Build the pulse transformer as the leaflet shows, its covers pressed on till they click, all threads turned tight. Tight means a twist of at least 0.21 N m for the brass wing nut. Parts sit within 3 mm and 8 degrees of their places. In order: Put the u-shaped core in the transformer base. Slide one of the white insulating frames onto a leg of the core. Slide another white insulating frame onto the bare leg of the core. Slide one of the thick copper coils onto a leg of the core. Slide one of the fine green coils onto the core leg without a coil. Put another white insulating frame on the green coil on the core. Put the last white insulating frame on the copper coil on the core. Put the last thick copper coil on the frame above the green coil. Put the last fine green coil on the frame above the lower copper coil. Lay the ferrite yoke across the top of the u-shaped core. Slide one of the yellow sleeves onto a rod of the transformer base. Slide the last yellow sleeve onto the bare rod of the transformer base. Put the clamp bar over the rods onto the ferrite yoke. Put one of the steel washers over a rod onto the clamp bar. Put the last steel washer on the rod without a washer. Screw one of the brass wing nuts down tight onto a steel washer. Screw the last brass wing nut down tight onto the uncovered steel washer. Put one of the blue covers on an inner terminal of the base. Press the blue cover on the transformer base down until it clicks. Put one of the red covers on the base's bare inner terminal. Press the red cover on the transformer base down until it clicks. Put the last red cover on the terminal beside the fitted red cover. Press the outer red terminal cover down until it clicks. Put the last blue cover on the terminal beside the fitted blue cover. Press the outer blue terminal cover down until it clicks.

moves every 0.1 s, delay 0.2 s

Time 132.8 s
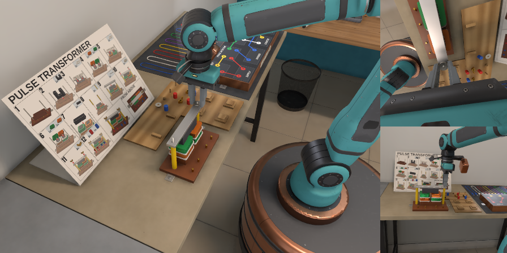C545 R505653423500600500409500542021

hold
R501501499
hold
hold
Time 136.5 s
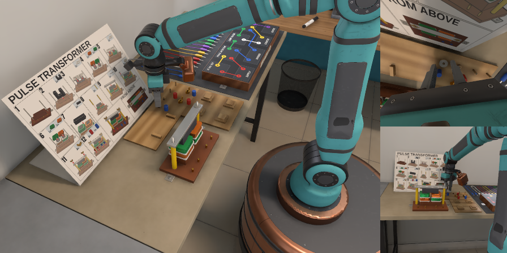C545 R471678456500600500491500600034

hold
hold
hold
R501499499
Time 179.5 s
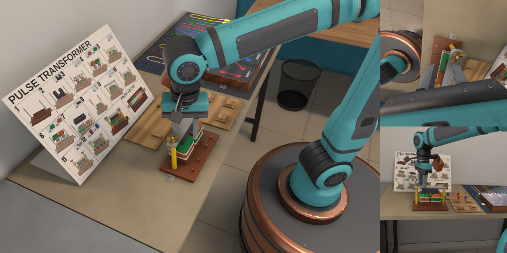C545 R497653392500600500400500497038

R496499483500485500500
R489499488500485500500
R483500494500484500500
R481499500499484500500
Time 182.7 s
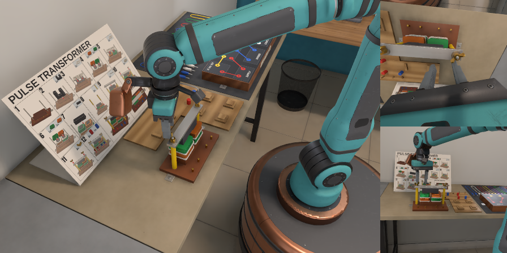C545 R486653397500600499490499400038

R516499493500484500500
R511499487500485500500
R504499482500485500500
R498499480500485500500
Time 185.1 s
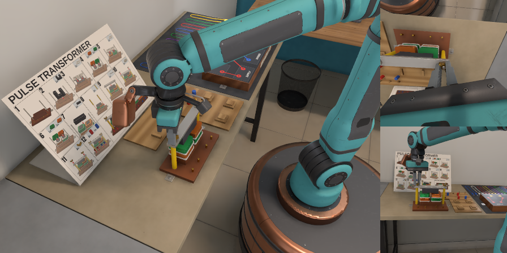C545 R488653388500600500478500402012

R501499500500547500500
R501499500500541500500
R501499500500537500500
R501499500500534500500
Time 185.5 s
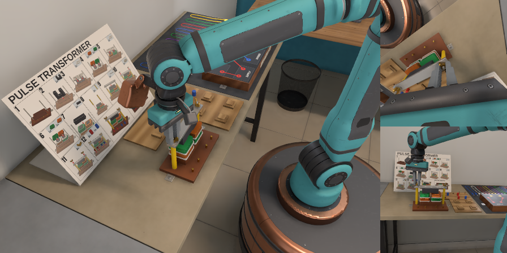C545 R488653388500600500428500430012

R501499500500534500500
R501499500500534500500
R501499500500532500500
R501499500500526500500
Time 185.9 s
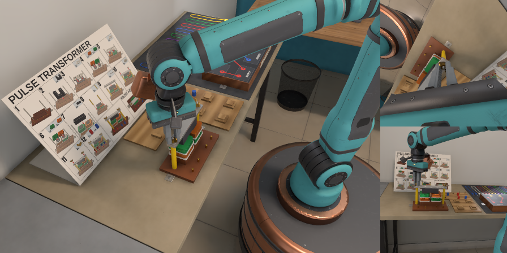C545 R488653388500600500407500464012

R501499500500494500500
hold
hold
hold
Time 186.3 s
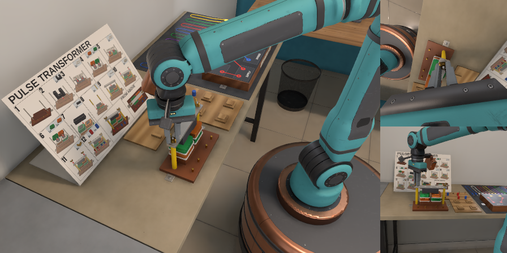C545 R488653388500600500403500477012

hold
R501499500500499500515
hold
hold
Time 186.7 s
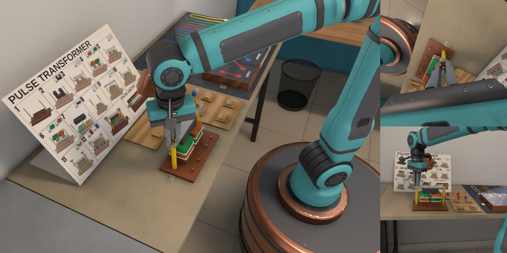C545 R488653388500600500404500473013

hold
R501497501
R501491501
R501482501
R501469501
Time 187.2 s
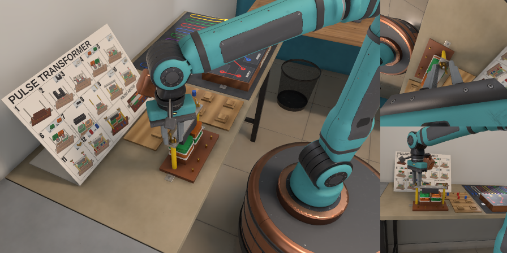C545 R488653388500600500404500472027

R501460504500498500500
R503458512499494500500
R505465523498489500500
R508481537498482499500
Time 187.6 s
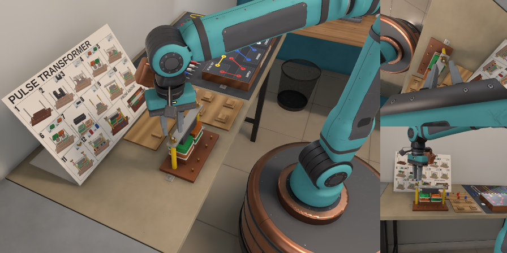C545 R488643388500600500404500471027

R510497550497476499500
R511511559497472498500
R513519565497469498500
R514523567497468498500
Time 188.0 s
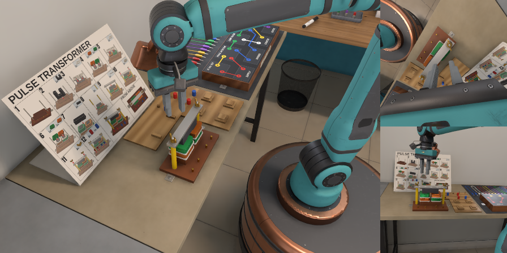C545 R490638401501600497412500452027

R514524569498467498500
R514524569498468497500
R514524569498468497500
R514524569499467497500
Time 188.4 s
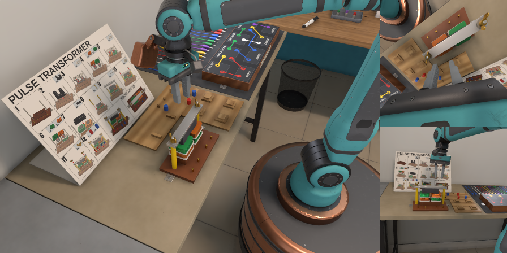C545 R494645423505600494436499424027

R514524569499467497500
R514524569500467496500
R514525568500468496500
R513528565500470496500
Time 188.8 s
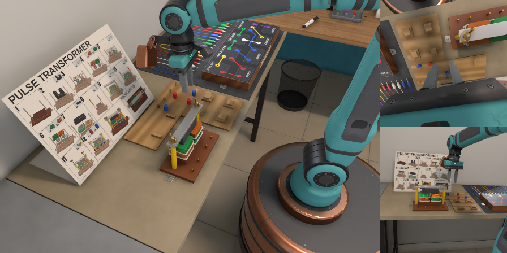C545 R499654448512599495472499404027

R512532557500473497500
R509535544501479497500
R506535531501485498500
R504530517
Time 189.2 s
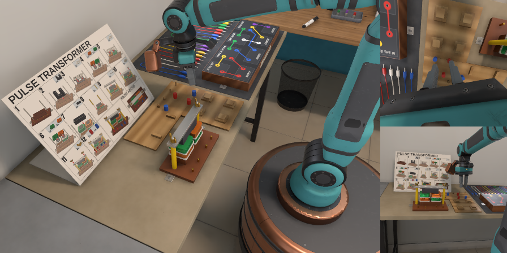C545 R502663466516599498501498400027

R502522507
R501512502
R501505500
hold
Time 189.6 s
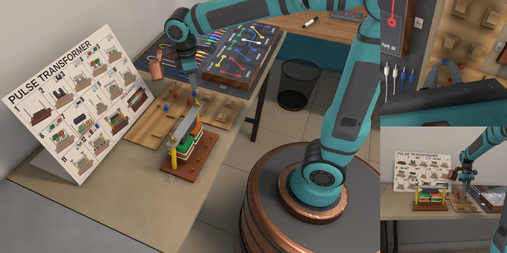C545 R503673472517598501510499401027

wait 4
R501499499
R501499498
hold
hold
hold
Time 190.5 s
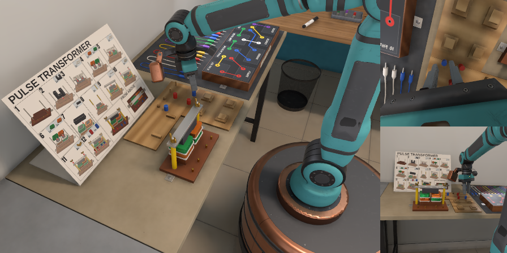C545 R503674472517598501510499401027

R500502500
R500506500
R500513500
R501517499
R501516499
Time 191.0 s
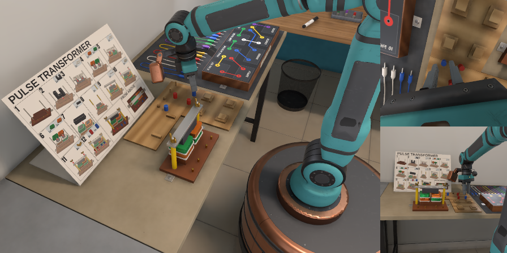C545 R503675472517598501510499401027

R501513499
hold
R501503499
hold
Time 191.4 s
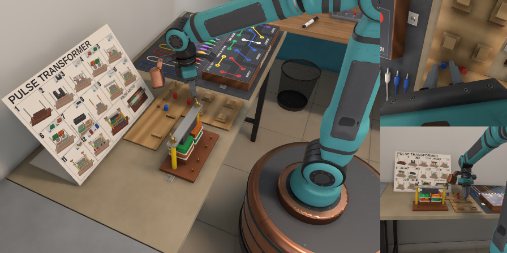C545 R503680472517598501510499401027

hold
hold
R501499500501500500473
hold
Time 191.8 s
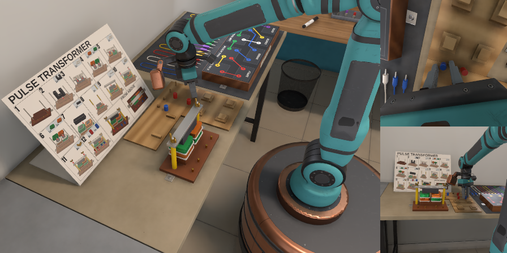C545 R503681472517598501510499401027

hold
hold
R500498499
R500493499
R501485499
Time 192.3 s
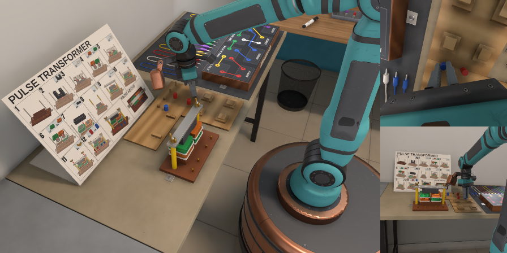C545 R503681472517598502510500401014

R503474496500496500500
R505464491500491500500
R510458482500480500500
R515457472500468501500
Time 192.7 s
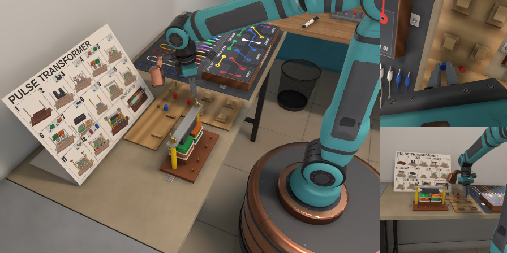C545 R503676471517598502512500401014

R521462460500455500500
R525467452500446500500
R527471447500441500500
R527473445500438500500
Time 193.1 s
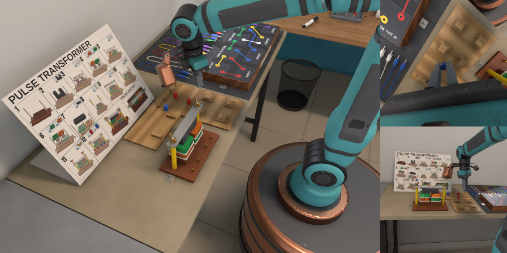C545 R508663462515598509549500413014

R526475443499438500500
R523479443499438499500
R515487442499441499500
R506497441499444500500
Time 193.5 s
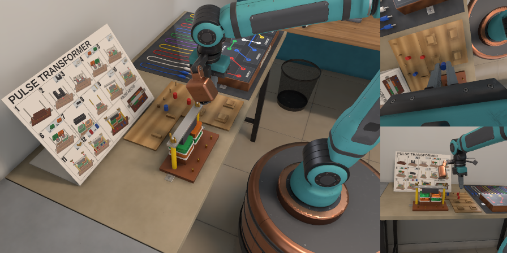C545 R517654444505598517594501465014

R495510439499448500500
R487521439499451500500
R482531443499457500500
R482538450499463500500
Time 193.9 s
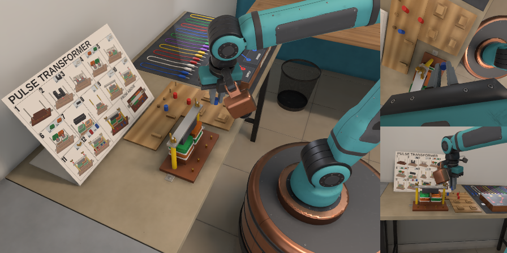C545 R518654425495598517596500527014

R486542462499472500500
R490543474499481500500
R495537485499490500500
R498528493
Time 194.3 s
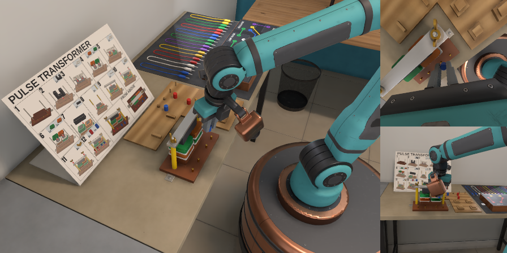C545 R513668408489598513576500565014

R500516498
R501507500
hold
hold
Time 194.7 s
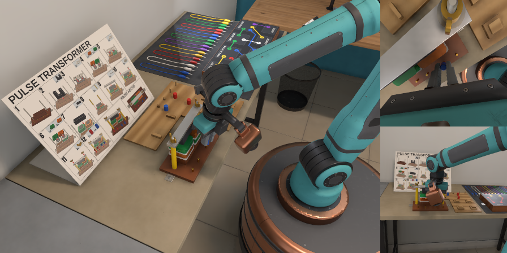C545 R512675406488599512573500568014

hold
hold
hold
hold
R501499501
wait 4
R500500500
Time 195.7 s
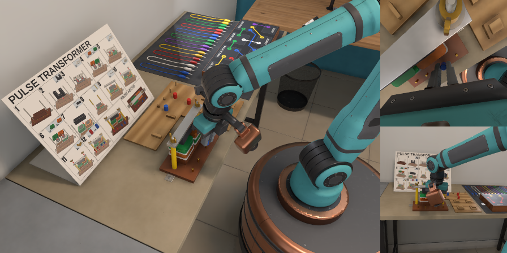C545 R512675407488599512574500568014

R500501500
R500503500
R501505500
R501506500
R501507500501499500500
R501508500
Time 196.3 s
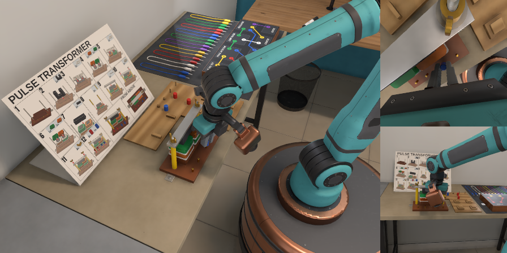C545 R512676407488599512574500568014

R501507500
R501504500
hold
hold
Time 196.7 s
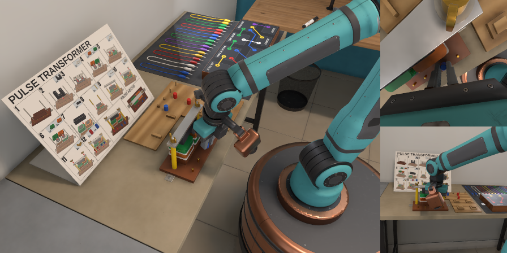C545 R512679407488598513573500568014

R501500500500500500510
R501498500500500500508
R501492500
R501486501
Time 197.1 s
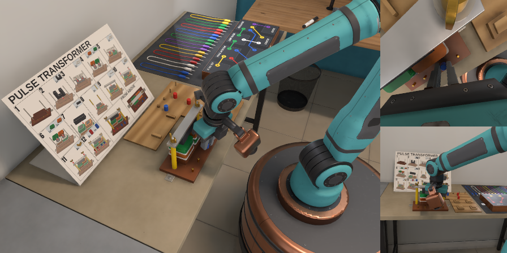C545 R512679407488598513573500568023

R502485503
R503489505
R505494509
R506498511
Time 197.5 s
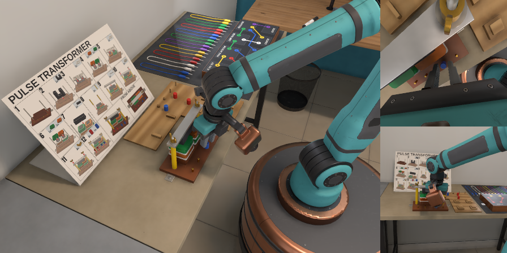C545 R512676407488598513573500568022

R506504509
R504509505
R502512502
R501514501
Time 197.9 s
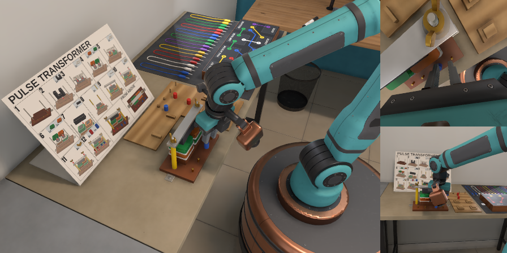C545 R514676410488598513573500568022

R501514501
hold
hold
hold
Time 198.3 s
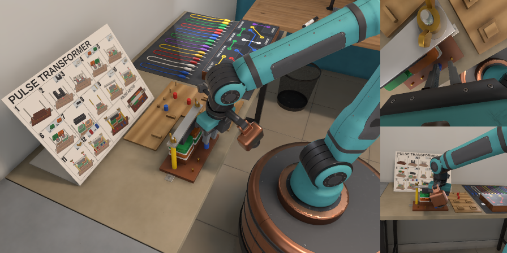C545 R514676410487598512573501568022

R502501502501501499505
R503489504
R507475508501500499500
R512463514
R518459524
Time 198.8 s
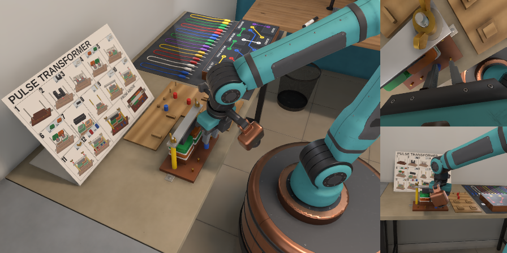C545 R514676411487598512573501568027

R518461533
R509469543
R498479550
R485490556
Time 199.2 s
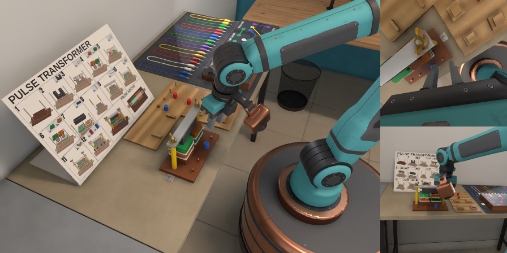C545 R519663419488598512573501568027

R475498559
R467504561
R463507560
R464513557
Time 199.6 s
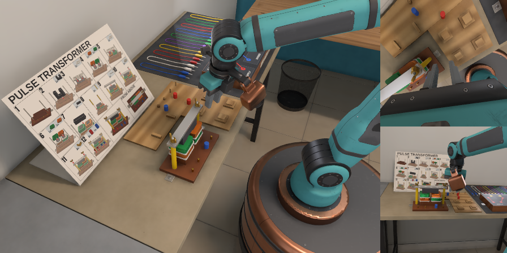C545 R515659434488599512573501568027

R467518551
R475525540
R482529528
R490527516
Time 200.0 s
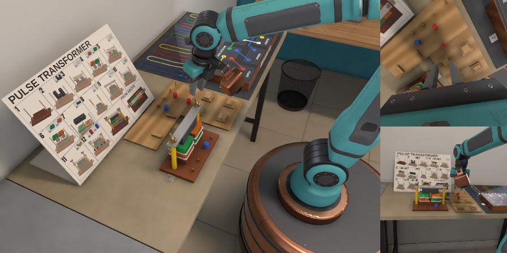C545 R503663453488599512573500568027

R495522507
R499513502
R500507500
hold
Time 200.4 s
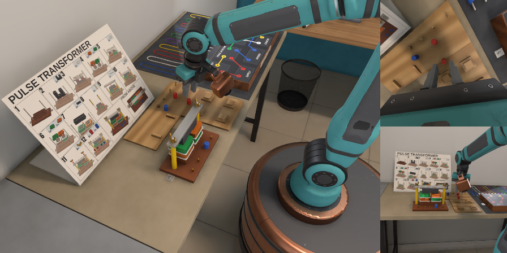C545 R498672460488599512573500568027

hold
hold
hold
R501502499
